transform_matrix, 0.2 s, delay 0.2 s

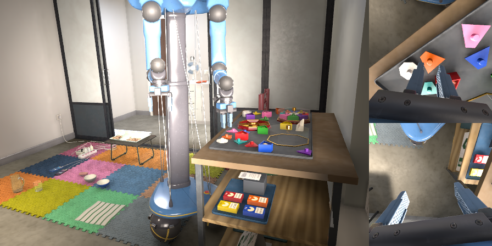R 387 -241 1002, 1 0 -100, 50 86 0, 94. L 507 80 896, 0 0 -100, 2 100 0, 28. Base. Camera 1707 -623 1268, -90 35 -25, 37 93 -5
right matrix: -0.864 0.504 0.007 0.387 0.504 0.864 -0.004 -0.241 -0.008 0.000 -1.000 1.002; gripper: 0.094
left matrix: -1.000 0.023 0.004 0.507 0.023 1.000 0.001 0.080 -0.004 0.001 -1.000 0.896; gripper: 0.028
base: 0.000 0.000 0.000

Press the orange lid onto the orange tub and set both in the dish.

right matrix: -0.863 0.505 0.007 0.386 0.505 0.863 -0.003 -0.242 -0.008 0.001 -1.000 1.002
left matrix: -1.000 0.024 0.005 0.508 0.024 1.000 0.001 0.078 -0.005 0.001 -1.000 0.890
